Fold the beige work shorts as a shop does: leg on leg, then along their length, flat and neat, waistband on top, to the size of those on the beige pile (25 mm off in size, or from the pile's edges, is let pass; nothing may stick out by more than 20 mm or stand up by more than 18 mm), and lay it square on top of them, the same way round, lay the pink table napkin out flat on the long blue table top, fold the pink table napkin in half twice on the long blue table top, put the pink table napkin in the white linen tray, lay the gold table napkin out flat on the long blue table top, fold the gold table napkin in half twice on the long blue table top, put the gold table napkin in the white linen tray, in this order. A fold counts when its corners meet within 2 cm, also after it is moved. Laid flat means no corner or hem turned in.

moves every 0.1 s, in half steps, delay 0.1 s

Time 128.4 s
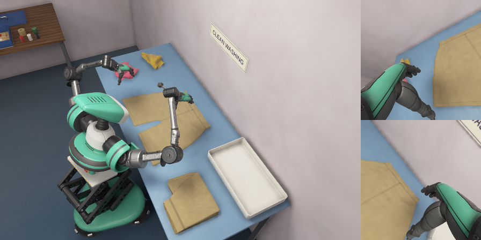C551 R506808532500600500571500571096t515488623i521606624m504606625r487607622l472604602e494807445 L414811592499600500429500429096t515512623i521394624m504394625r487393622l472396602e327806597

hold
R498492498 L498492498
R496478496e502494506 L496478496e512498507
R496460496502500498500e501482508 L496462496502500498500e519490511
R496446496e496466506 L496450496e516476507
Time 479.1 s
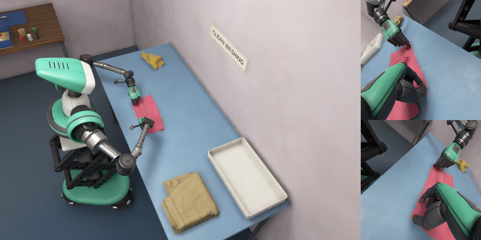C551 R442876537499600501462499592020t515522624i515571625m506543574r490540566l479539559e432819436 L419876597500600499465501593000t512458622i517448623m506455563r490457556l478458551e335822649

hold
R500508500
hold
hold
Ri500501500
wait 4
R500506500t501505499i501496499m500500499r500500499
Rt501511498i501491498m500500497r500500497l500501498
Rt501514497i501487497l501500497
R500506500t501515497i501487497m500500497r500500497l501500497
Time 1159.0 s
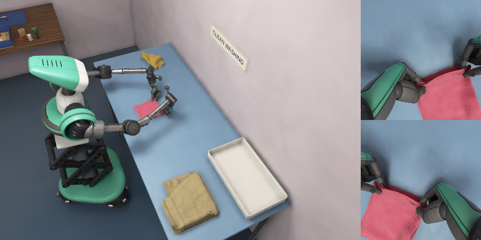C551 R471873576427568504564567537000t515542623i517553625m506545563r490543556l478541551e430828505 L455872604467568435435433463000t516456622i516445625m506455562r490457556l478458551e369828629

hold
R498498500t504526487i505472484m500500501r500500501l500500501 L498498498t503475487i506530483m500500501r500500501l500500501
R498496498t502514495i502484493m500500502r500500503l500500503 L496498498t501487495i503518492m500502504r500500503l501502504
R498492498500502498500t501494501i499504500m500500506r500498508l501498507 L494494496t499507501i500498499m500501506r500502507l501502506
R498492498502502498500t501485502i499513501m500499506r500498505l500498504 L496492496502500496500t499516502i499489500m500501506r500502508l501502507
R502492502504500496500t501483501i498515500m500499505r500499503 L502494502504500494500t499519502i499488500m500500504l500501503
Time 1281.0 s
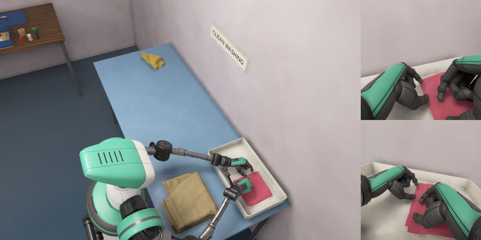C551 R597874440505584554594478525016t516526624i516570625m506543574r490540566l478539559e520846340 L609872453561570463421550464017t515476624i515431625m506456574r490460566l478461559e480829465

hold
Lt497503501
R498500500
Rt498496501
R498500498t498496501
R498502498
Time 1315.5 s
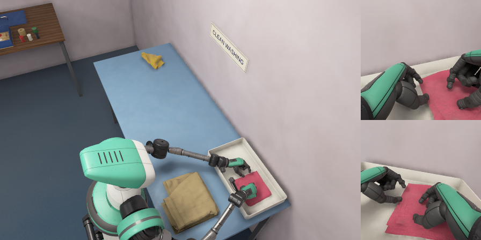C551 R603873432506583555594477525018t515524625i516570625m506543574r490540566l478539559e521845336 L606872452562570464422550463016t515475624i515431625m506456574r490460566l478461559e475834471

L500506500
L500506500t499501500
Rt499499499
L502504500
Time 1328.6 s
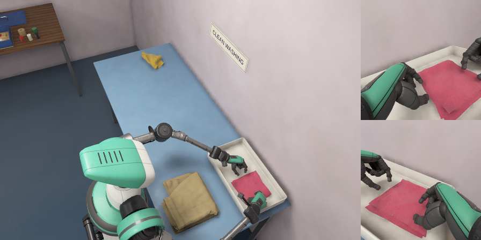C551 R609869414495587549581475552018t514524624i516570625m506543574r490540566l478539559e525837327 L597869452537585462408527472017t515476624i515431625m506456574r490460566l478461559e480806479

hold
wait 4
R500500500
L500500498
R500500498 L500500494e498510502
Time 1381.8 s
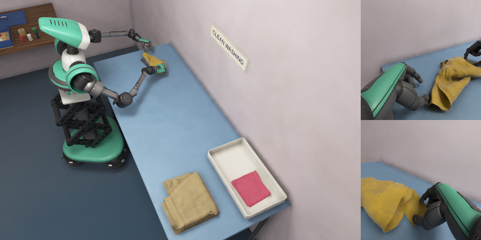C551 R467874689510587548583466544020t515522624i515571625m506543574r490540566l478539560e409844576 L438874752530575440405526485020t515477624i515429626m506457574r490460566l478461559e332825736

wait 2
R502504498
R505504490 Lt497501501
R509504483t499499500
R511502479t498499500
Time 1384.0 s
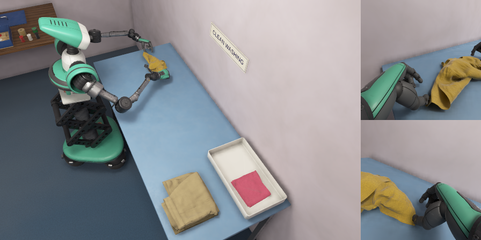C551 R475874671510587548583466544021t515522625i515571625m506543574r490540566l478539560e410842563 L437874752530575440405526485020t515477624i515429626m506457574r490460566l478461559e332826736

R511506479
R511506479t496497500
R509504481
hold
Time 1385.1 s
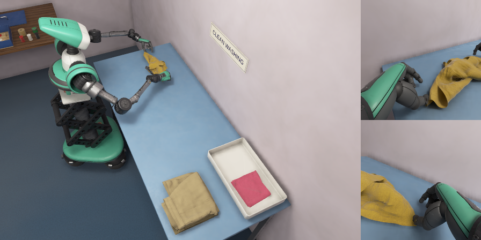C551 R477874666510587548583466544021t514522624i515571625m506543574r490540566l478539560e410840559 L437874752530575440405526485020t515477625i515429626m506457574r490460566l478461559e332825736

R509504483 Lt497504500
R507502484t498498501
R509502483
R509504483
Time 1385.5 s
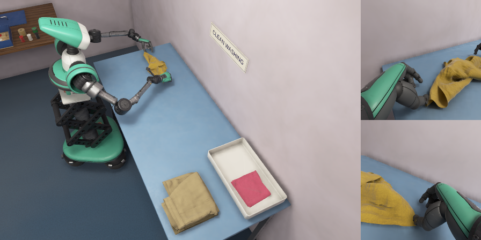C551 R479874663511587548583466544021t514522624i515571625m506543574r490540566l478539560e410839556 L437874752530575440405526485020t515477625i515429626m506457574r490460566l478461559e332825736

R509504483t498498500
R509504481t498498500
R509504481 Lt497504500
R507504484
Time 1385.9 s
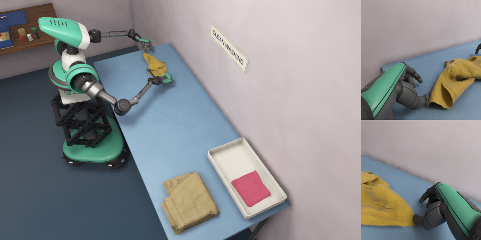C551 R481874659510587548583466544020t515523624i515571625m506543574r490540566l478539560e410838554 L438874752530575440405526485020t515477625i515429626m506457574r490460566l478461559e332825736

R507504484t498497500
R509504483
R509502483t498497501
R509502483t498497501
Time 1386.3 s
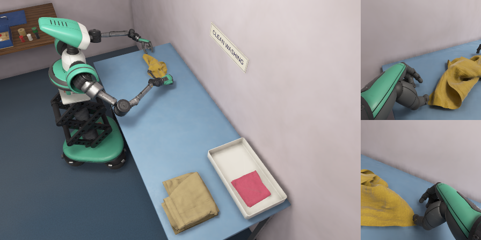C551 R482874656511587548583466544020t515523624i515571625m506543574r490540566l478539560e410837552 L438874752530575440405526485020t515478624i515429626m506457574r490460566l478461559e332825736

R509504481
R507504486
Rt498497500
hold
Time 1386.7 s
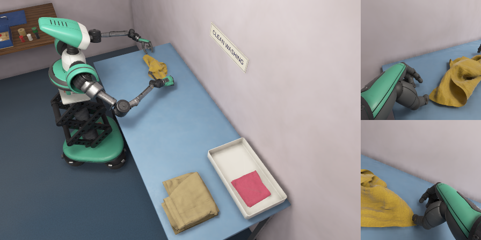C551 R484874652511587548583466544020t516523625i515571625m506543574r490540566l478539560e410836550 L438874752530575440405526485020t515478624i515429626m506457574r490460566l478461559e332825736

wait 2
L500500500
hold
Rt497497500 L500498502
L498494504t498503500
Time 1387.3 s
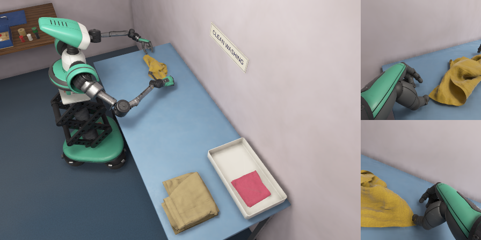C551 R484874652510587548583466544020t516522625i515571625m506543574r490540566l478539560e410836550 L438874752530575440405526485021t514478624i515429626m506457574r490460566l478461559e332825736

L498490504
L500488502t501500500
L500488502502500500500t502497500
L500488502
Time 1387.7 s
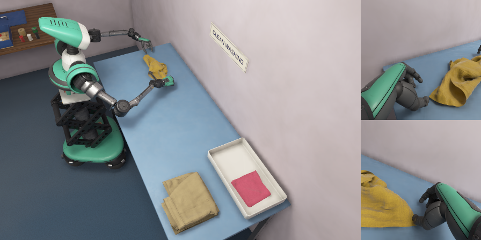C551 R484874652510587548583466544020t515522624i515571625m506543574r490540566l478539560e410836550 L437872753530575440405526485023t513481624i515429626m506457574r490460566l478461559e332825736

Rt496497500 L500488502
L500488500
L500486500502500502500
L500488496510492503500
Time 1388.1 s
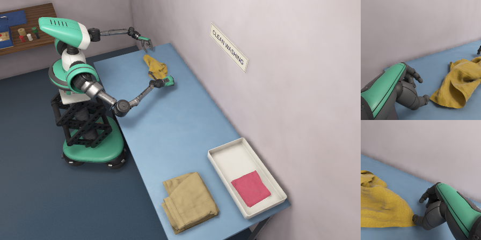C551 R484874652510587548583466544021t515522624i515571625m506543574r490540566l478539560e410836550 L437870753530575441405526485021t514478624i515429626m506457574r490460566l478461559e331824737

L502488494518486503500
L501490490522484503500
L503488488520486503500
L503490486518486501500
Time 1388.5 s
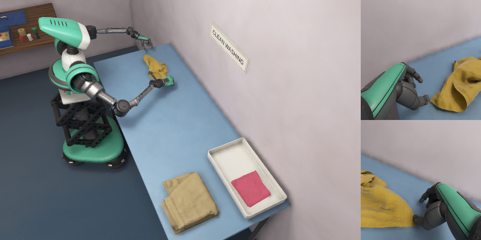C551 R484874652511587548583466544021t515522624i515571625m506543574r490540566l478539560e410836550 L437868752533583454406526480020t514478624i515429626m506457574r490460566l478461559e323821741

L503492488518486501500
L503494488518486503500
L503492486518486503500
L505492486518488503500e499450508
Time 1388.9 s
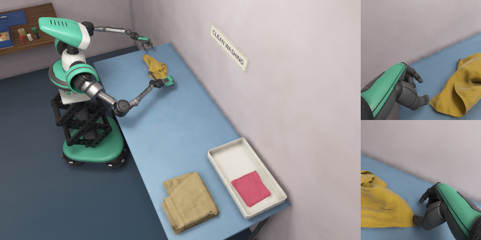C551 R484874652510587548583466544021t515522624i515571625m506543574r490540566l478539560e410836550 L438867750535588469408528474020t514478624i515429626m506457574r490460566l478461559e318815744

L503494488518488503500
L503496488518486503500
L503500486518486503500
Rt498498500 L505502486520486503500
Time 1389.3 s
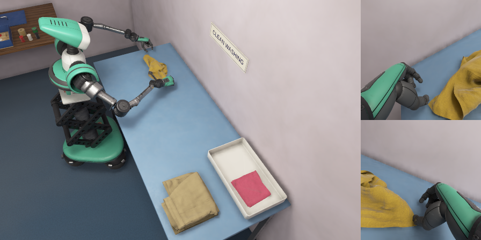C551 R484874652510587548583466544021t515522624i515571625m506543574r490540566l478539560e410836550 L438866748536592485410530469020t514478624i515429626m506457574r490460566l478461559e318805745

L505506488520484505500
L505508492518486505500e510512497
L505508492516488503500
L504508494514490503500
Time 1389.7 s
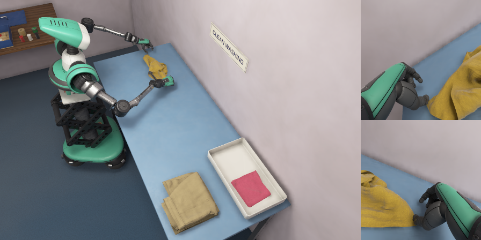C551 R484874652510587548583466544020t515522624i515571625m506543574r490540566l478539560e410836550 L439867746534594499412532465020t514478624i515429626m506457574r490460566l478461559e319807745

Rt498498501 L504510494512490503500
L502512494512492503500
L502510496510492503500
R500504500 L502508498508494501500
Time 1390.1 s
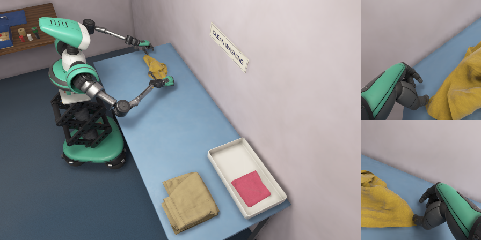C551 R484874652510587548583466544020t515522625i515571625m506543574r490540566l478539560e410836549 L440869745532594510414534462020t514478624i515429626m506457574r490460566l478461559e322810744

hold
hold
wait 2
R500504500498500498500
R500502502496500498500t498497499
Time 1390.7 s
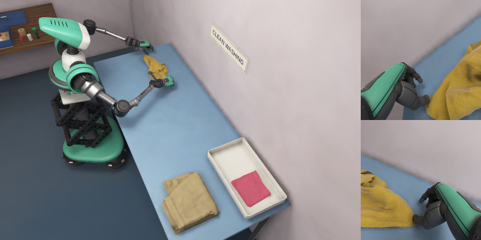C551 R484874652510587548583466544020t515523625i515571625m506543574r490540566l478539560e410836549 L440870745531594515415534461020t514478624i515429626m506457574r490460566l478461559e323811744

R498498502494502496500 L502502500
R498494504492504495500
R496490504488506493500t498498500 L502504500
R496488506483508491500t500501500
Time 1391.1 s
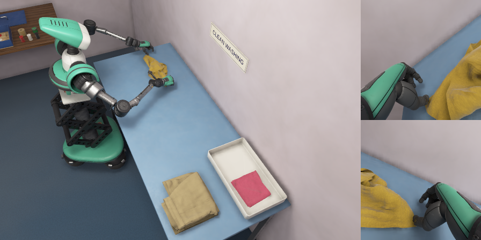C551 R484874652512588545583466544022t514521624i515571625m506543574r490540566l478539560e410836550 L440870745531594514415534461020t514478624i515429626m506457574r490460566l478461559e323811744

R496488506481510491500t501502500 L500504502
R496492506481510489500t502502500 L500506502500498502500
R497496508481510489500 L500508500
R497502508479512489500 L500506498500500500500
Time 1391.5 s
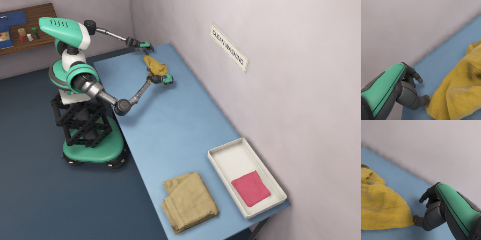C551 R483872653521592532584466543021t514521624i515571625m506543574r490540566l478539560e410838553 L440872745531594515415534461020t514478624i515429626m506457574r490460566l478461559e323811743

R497506508481512491500 L498506500
R496508506486510493500 L498506502
R498506504490506495500
R498504502494504496500 L500502498
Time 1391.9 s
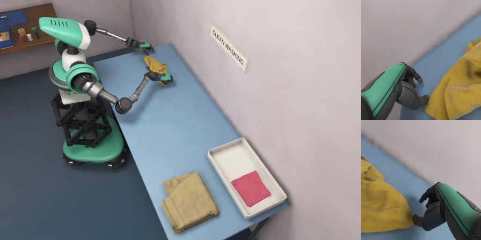C551 R483873654529594518585466540021t515522624i515571625m506543574r490540566l478539560e411839559 L440873746531594515415534460020t514478624i515429626m506457574r490460566l478461559e323812743

hold
hold
R500500500
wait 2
R500500500 L500500500
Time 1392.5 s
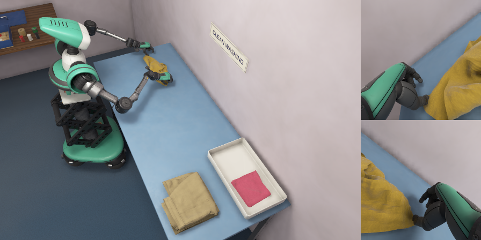C551 R483874654531594514585466540021t515522624i515571625m506543574r490540566l478539560e411840560 L440873745531594515415534461020t514478624i515429626m506457574r490460566l478461559e324812743

R500502500 L500502500
R498504500 L500504500
L500504500
R500504500 L500504500
Rt500500501
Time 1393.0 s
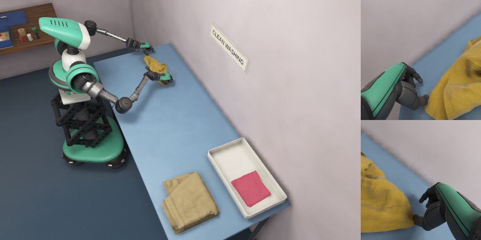C551 R483874654531594515585466540020t515522624i515571625m506543574r490540566l478539560e411840560 L440874745531594515415534461020t515478624i515429626m506457574r490460566l478461559e324812743

Lt501500500
L500504500
Lt501501500
Rt500498500
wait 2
Lt501502501
R496504494t500497500 L496504498t501503501
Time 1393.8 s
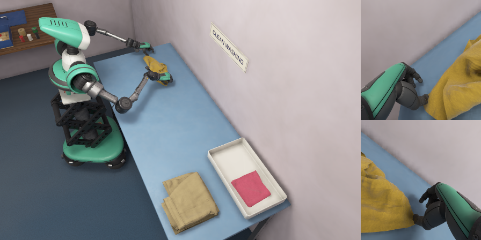C551 R483874654531594515585466540019t515523624i515571625m506543574r490540566l478539560e411840560 L440874745531594515415534461019t515476624i515429626m506457574r490460566l478461559e324812743

R487504489 L485504491
R481502483 L479504485
R477502481t500495501 L477502485t501505501
R477502481 L477504483
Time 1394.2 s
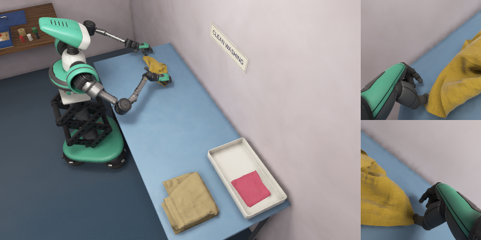C551 R480874652531594515585466540019t515524624i515571625m506543574r490540566l478539560e410840558 L437874743531594515415534461018t515475624i515429626m506457574r490460566l478461559e322813744

R479504481498500500500 L477504483t500505501
R479504481 L475506484t500505500
R479504481t499496501 L477506485t500506500
R479504481t499495501 L477504485
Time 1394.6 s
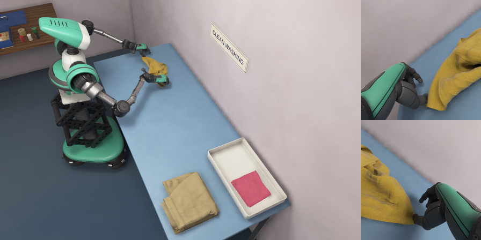C551 R476874648531594514585466540019t516524624i515571625m506543574r490540566l478539560e408840553 L432874740531594515415534461018t516475624i515429626m506457574r490460566l478461559e318813744

R479504481 L477504483t499507501
R479504481t499494501 L475504484
R479504481 L475504486t499506501
R477504481 L477506485
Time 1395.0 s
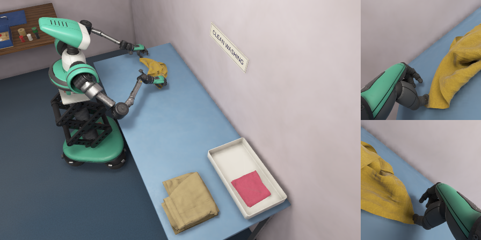C551 R472874645531594514585466540019t515524624i515571625m506543574r490540566l478539560e406840548 L428874737531594515415534461019t515477624i515429626m506457574r490460566l478461559e314813745

R477504481 L477506485
R479504481 L477504483
R479504481t499494500 L477504483t500506501
R479504481 L477506483
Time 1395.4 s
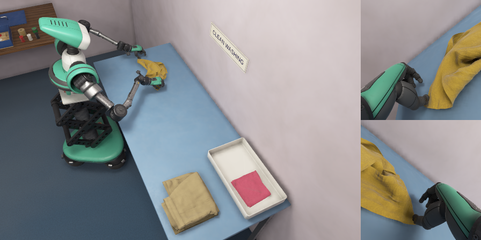C551 R467874641531594514585466540020t515523625i515571625m506543574r490540566l478539560e404840543 L423874734531594515415534461020t515478624i515429626m506457574r490460566l478461559e310813746

R479504481 L475506484
R479504481 L475504486
R479504481 L477504485
R477504481 L477504483
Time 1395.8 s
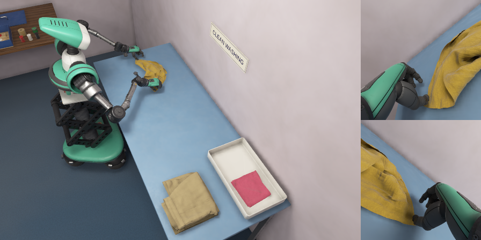C551 R462874637531594514585466540021t515522624i515571625m506543574r490540566l478539560e402839539 L418874730531594515415534461020t515478625i515429626m506457574r490460566l478461559e307813746

R479502481 L477506483
R479502481t499496501 L477504485
R479504483 L475504486
R477504483 L475504484
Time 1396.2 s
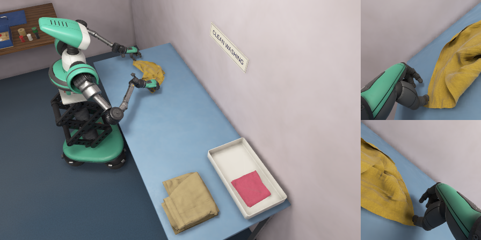C551 R458874634531594514585466540022t515521625i515571625m506543574r490540566l478539560e400837534 L414874727531594515415534461020t515478625i515429626m506457574r490460566l478461559e304813746

R477504481 L477504483
R479504481 L477504483
R479504481t500496500 L477504483
R479502481 L477504485
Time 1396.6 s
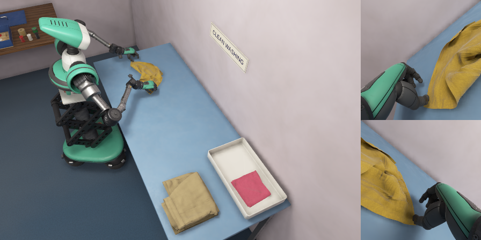C551 R453874630531594514585466540020t515522625i515571625m506543574r490540566l478539560e398835530 L409874724531594515415534460020t515478625i515429626m506457574r490460566l478461559e301812746

R479502481 L477504485t501505500
R479502481 L475504484
R477504481 L475504484
R483504487 L481504487t500504500
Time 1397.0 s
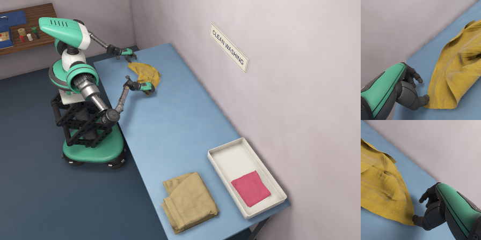C551 R449874627531594514585466540021t515521624i515571625m506543574r490540566l478539560e396832526 L405874721531594515415534460021t515478624i515429626m506457574r490460566l478461559e298812746

hold
R498502498t500497500
Rt500497501 Lt500503501
hold
hold
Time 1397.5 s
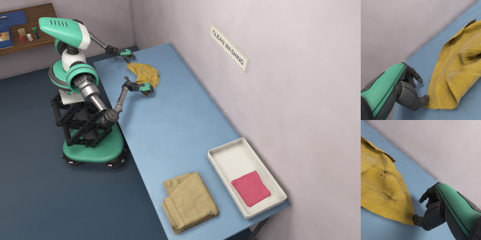C551 R447874625531594514585466540021t515522625i515571625m506543574r490540566l478539560e395831524 L402874719531594514415534461021t515479624i515429626m506457574r490460566l478461559e296812746

R500496500 L500498502
R500488500t500497500 L500492502t499503501
R502474500502502500500 L500478500t499502500
R502464500t500500499i500501500 L500466500t500499500i500499500
R500468500504496504500t500501499 L502464500498502498500t500498499
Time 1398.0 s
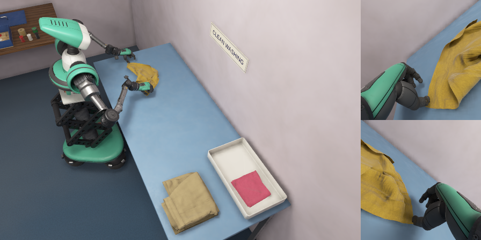C551 R447871625531594514585466540023t515519625i515571625m506543574r490540566l478539560e395830524 L402872720530594514415534460024t515481625i515429626m506457574r490460566l478461559e296811746

R502478502508488507500t500499500i500503500 L506472500494504496500t500499500i500498500
R507486508511484513500t500499500 L516480499490506495500t500501500i500497500
R507492514511482515500t500498500i500503500 L528486498488508493500i500498500
R509494521513480515500t500498500i500502500 L540490495488508493500t500502500i500497500
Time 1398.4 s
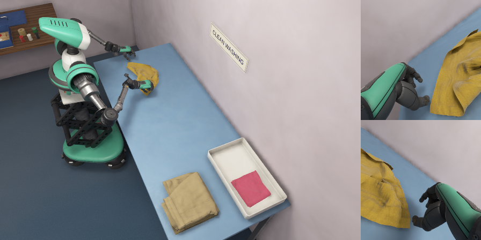C551 R447866626525595521584468544025t515519624i515574625m506543574r490540566l478539560e395825522 L404866719533594510414534461024t515480625i515427626m506457574r490460566l478461559e294809746

R512494525513482515500i500502500 L548492493490508495500i500499500
R512494527513484513500t500498500i500502500 L554492493490506495500t500503500i500497500
R510496529511484511500t500498500i500502500 L553492491490506495500t500501500i500499500e540502501
R510496531511486511500t500497500i500502500 L552492491492506495500t500503500i500497500
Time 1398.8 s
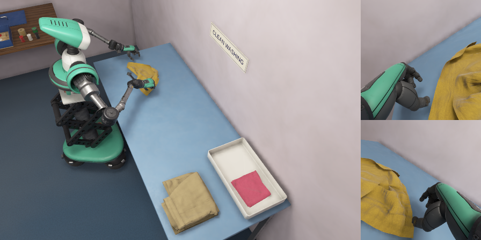C551 R449865631513594530582473551027t515518624i515576625m506543574r490540566l478539560e397824522 L412864718537593501414535463026t515482625i515424626m506457574r490460566l478461559e299811746

R510494531509488509500i500502500 L552492493494506496500t500501500i499499500
R508498530509488509500t500498500i500502500 L554494493494504496500t500503500i499497500
R510498529509488509500i500502500 L554494493494504496500t500501500i500499500
R510498529509490509500t500498500i500502500 L553494491494504496500t500503500i500498500
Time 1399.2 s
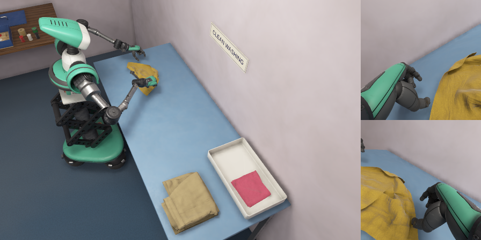C551 R451864638501592538578475558032t515515624i515579625m506543574r490540566l478539560e400826526 L425863716539592493413535465030t515484625i515422626m506457574r490460566l478461559e308811746

R508498532507490508500i500502500 L553494491494504496500t500502500
R508498532507490508500t500498500i500502500 L552494491494504494500t500503500i500498500
R510496531507490508500t501498500 L552494493494504494500
R510498529507490508500i500502500 L552494493494504496500t500502500i500498500
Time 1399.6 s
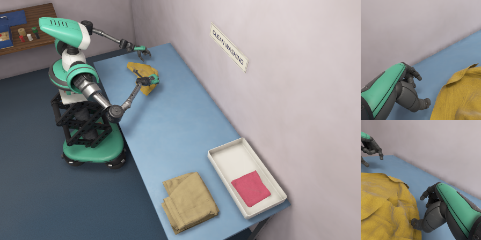C551 R452864645492590543575477562035t514513624i515581625m506543574r490540566l478539560e403829532 L437861713542590488413536466034t515487625i515420626m506457574r490460566l478461559e317813744

R510498529507490508500t500498500 L553494491494504496500i500498500e545498487
R510498529507492508500t500498500 L553494491494504496500t500502500i500498500
R510498531506492506500t500498500i500502500 L553494491496502496500i500498500
R508500532506490506500 L552496491496502496500
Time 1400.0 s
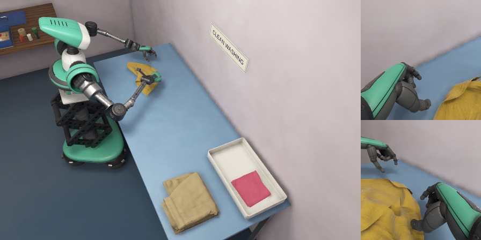C551 R454864651485588546572478566037t515511624i515583625m506543574r490540566l478539560e406831538 L447860712543589483413536467036t514489625i515418626m506457574r490460566l478461559e327813742

R508498532507490508500t500498500 L554494493496504496500t500502500i500498500
R510498529507492508500i500501500 L554494493494504498500
R510498529506492506500t500498500i500502500 L553494491494504496500t500502500i500498500
R510498531506492506500 L552494491496502496500
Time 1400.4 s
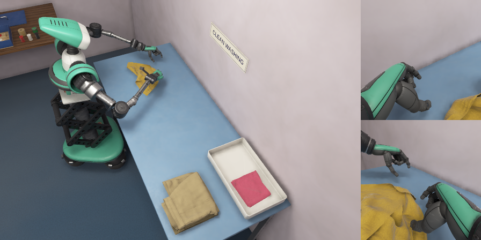C551 R456863658476584549568479570040t515509624i515584625m506543574r490540566l478539560e409834545 L460859710544587478413536468040t514491625i515415626m506457574r490460566l478461559e336814737

R508498532505492508500 L552494493496502496500t500502500
R508498528504494506500t500499500 L548494493496502496500i500499500
R508498524504494504500i500501500 L542496493496502498500e538488475
R505500518504494504500e507500522 L532496494498502498500e531486480
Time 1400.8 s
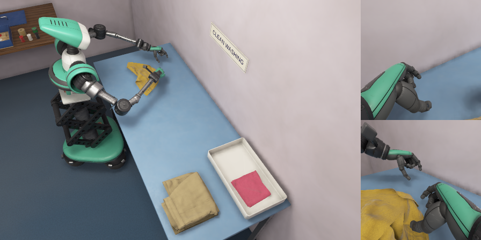C551 R458863665469581550565479573042t515508624i515586625m506543574r490540566l478539560e411836553 L471858708546585474413537468042t515493625i515414626m506457574r490460566l478461559e345813732

R503500514 L522496497498502498500
R503498508502500502500 L512498497
hold
hold
